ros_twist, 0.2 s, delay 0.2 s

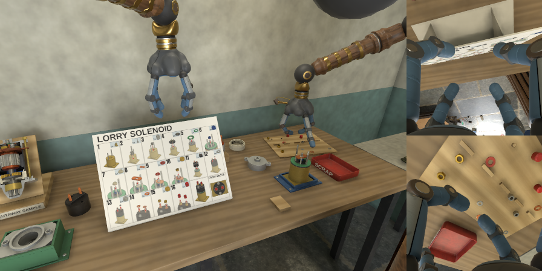R 619 -172 86, -1 0 -100, -19 -98 1, 25, tips 0 -23 162, 144 0 160, 0 22 162, -142 0 161. L 519 425 328, -1 0 -100, 54 -84 0, 86, tips 0 52 179, 53 0 179, 0 -53 179, -53 0 179. Base. Camera -191 553 569, 86 -28 -43, -32 -95 -3

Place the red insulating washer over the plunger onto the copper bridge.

right_twist: {linear: {x: 0.082, y: 0.006, z: -0.082}, angular: {x: 0.00, y: 0.00, z: 0.00}}
right_gripper: {position: 0.028}
right_thumb: {thumb_x: 0.000, thumb_y: 0.000, thumb_z: 0.000}
right_index: {index_x: 0.000, index_y: 0.000, index_z: 0.000}
right_middle: {middle_x: 0.000, middle_y: 0.000, middle_z: 0.000}
right_ring: {ring_x: 0.000, ring_y: 0.000, ring_z: 0.000}
left_twist: {linear: {x: 0.000, y: 0.000, z: 0.000}, angular: {x: 0.00, y: 0.00, z: 0.00}}
left_gripper: {position: 0.086}
left_thumb: {thumb_x: 0.000, thumb_y: 0.000, thumb_z: 0.000}
left_index: {index_x: 0.000, index_y: 0.000, index_z: 0.000}
left_middle: {middle_x: 0.000, middle_y: 0.000, middle_z: 0.000}
left_ring: {ring_x: 0.000, ring_y: 0.000, ring_z: 0.000}
cmd_vel: {linear: {x: 0.000, y: 0.000}, angular: {z: 0.00}}
